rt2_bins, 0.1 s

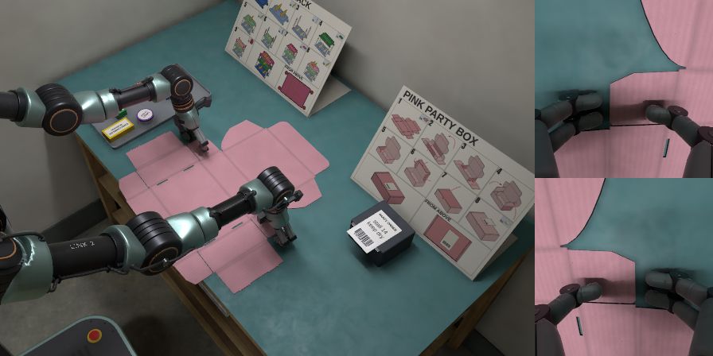R 660 -181 6, 9 12 -99, 1 -99 -12, 45, tips 0 -32 130, 12 31 130, -12 31 130. L 658 195 6, 8 -12 -99, 0 -99 12, 46, tips 0 32 129, 12 -31 131, -12 -31 131. Base. Camera 178 -809 1231, 37 50 -79, 81 -59 0

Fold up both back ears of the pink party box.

0 128 127 128 128 128 128 163 128 128 128 128 128 128 128 128 128 128 128 128 128 128 128 162 128 128 128 128 128 128 128 128 128 128 128 128
